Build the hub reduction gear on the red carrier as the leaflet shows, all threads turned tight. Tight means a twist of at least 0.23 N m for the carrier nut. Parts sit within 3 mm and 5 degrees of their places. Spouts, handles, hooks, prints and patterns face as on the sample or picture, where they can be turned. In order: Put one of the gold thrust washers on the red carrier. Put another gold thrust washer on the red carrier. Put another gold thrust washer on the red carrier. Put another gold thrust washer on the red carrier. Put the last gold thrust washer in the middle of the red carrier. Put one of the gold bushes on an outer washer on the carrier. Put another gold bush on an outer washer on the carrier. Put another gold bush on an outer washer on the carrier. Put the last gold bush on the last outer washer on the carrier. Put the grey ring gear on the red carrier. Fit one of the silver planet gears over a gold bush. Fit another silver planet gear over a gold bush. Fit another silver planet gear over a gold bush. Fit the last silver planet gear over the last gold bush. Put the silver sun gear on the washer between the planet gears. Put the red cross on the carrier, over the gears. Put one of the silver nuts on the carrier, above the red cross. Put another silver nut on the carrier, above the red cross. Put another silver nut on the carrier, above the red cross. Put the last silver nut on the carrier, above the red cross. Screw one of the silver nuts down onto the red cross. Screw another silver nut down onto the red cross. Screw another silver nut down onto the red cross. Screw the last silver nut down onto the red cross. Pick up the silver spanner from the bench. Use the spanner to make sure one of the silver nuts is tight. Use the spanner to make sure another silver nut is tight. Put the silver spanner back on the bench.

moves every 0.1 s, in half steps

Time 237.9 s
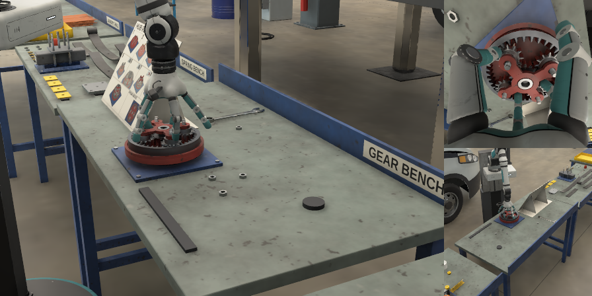C521 R462619596500600500457500590095t500443647i591471644m533545647r469544647l402468641e419464604

R499492498t500501500i516495490l490497493
R499480498i515495490l493498494
R497464499i512496491l494498495
R497450499i508497493l496499496
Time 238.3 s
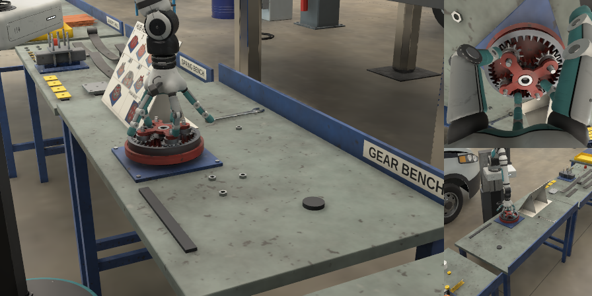C521 R462615596500600500457500590096t500444646i606466635m533545647r467545647l396466637e417461604

R497450499i506498495l494498495
R497464499
R497480499i502499498
R499492498l496499496
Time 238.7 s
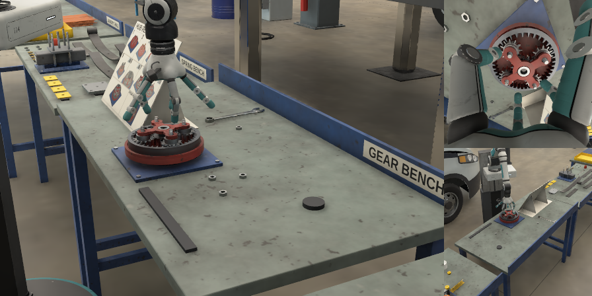C521 R462607597500600500457500590096t500444646i612464630m533545647r467545647l391465633e412456605

Rl496499496
hold
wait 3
R496500497
hold
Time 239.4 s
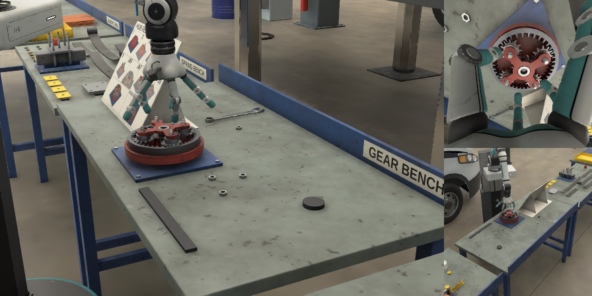C521 R462607596500600500457500590096t500444646i612463629m533545647r467545647l390465632e412456605

R498498496
hold
hold
R503490494t500502500m499499500r501498500
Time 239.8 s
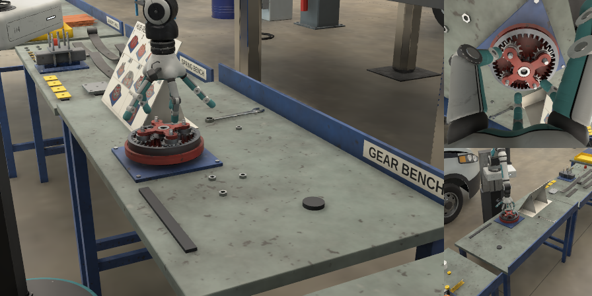C521 R462607596500600500457500590096t500444646i612463629m533545647r467545647l390465632e412456605

R514484483t500505500m497496500r503496500
R534490463500502500500t500508500m495493500r505493500
R554502445500506500500t500510500m494491500r506491500
R565514432500510500500t500511495m493490495r507490495
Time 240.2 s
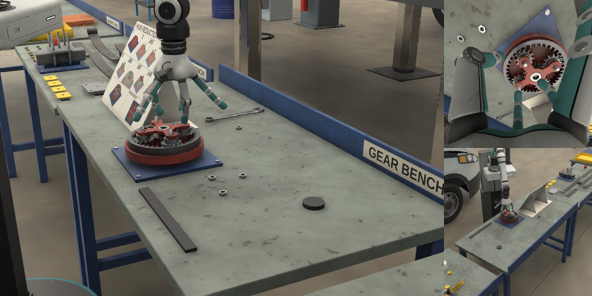C521 R471606587500600500459500591078t500453646i612463629m528538647r472538647l390465632e414459601

R569522430500512500500t500512491m493490491r507490491
R562532434500512500500t500511489m493491489r507491489
R556538440499512498500t500510490m494492490r506492490
R548548451499510498500t500510494m494492494r506492494
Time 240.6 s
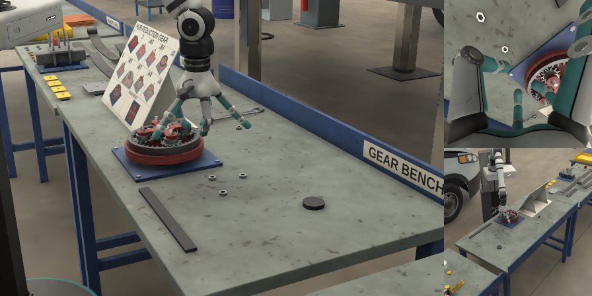C521 R485614573500600500468500595049t500468634i612463629m519526634r481526634l390465632e422471594

R538560461499510498500m494492497r506492497
R528572471499510498500t500505500m498498499r502497499
R518576479499510498500t500503500m498497499r502497499
R509572488499508498500t500503500m498498500r502498500
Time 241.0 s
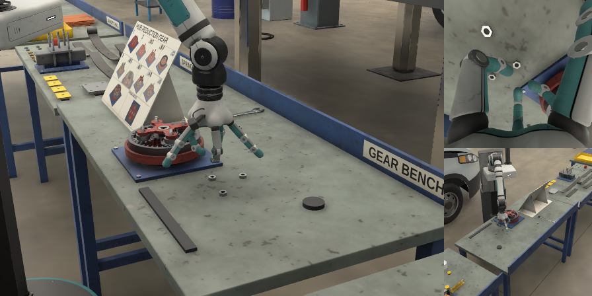C521 R490630568499600500475500597036t500474633i612463629m515521633r485521632l390465632e429486589

R502564495t500493503m499498499r501498499l497499497
R499546498t500498500i497501503m496494497r504495497l499499499
R497526499t500503499i501500500m499499500r500499500l496498496
R498510501t500506498m500500501r500500501
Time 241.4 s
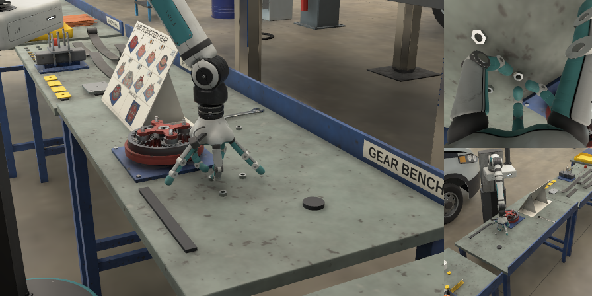C521 R491639567500600500475500597030t500474633i612464630m513518631r487518631l389464631e431495588

R496502502500502500500l498499498
hold
R499498498500500500500
R499498498
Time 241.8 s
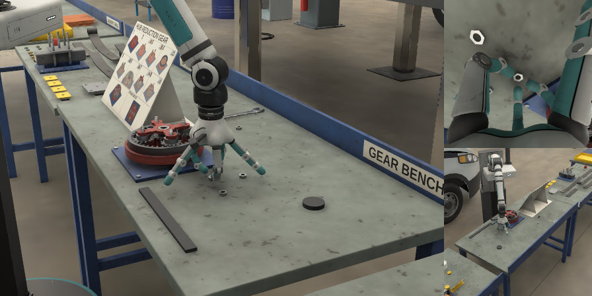C521 R491639567500600500476500597031t500476633i613463629m514519633r486519632l388463629e431496588

hold
hold
R496498497
hold
R497498499
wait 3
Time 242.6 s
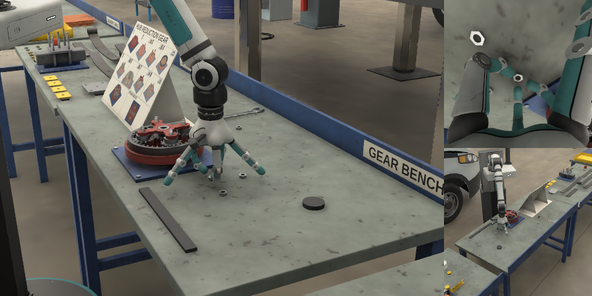C521 R491639567500600500476500597031t500476633i613463629m514519633r486519632l388463629e431496588

R497504499
R497510499
R498514501
R498512501
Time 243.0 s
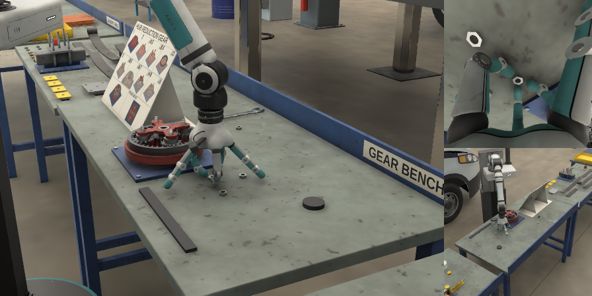C521 R491641567500600500476500597031t500476633i613463629m514519633r486519632l388463629e432497587

hold
R497500499499500498500
hold
hold
Rt500502500m499499500r501499500
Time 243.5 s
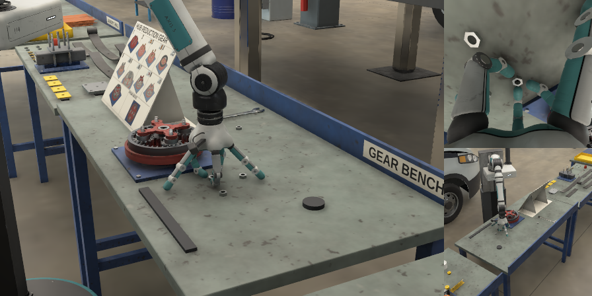C521 R490642567500600500476501597030t500477632i613463629m514519633r486519632l388463629e432498588

Rt500505500m497496500r503496500
Rt500508500m495493500r505493500
Rt500507500
Rt500502499i498501502m499498499r501498499
